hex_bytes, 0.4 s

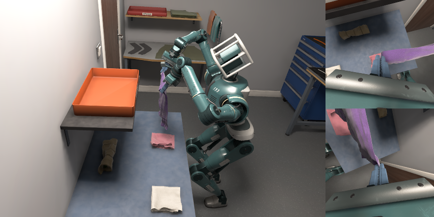R 38 663 1415, -47 87 -14, -88 -47 6, 2. L 38 661 1160, -47 87 11, 42 11 90, 3. Base. Camera 1028, 3 56 83, 100 -6 0

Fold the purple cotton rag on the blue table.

800800800800800800FF4800800800800800800F20800800800
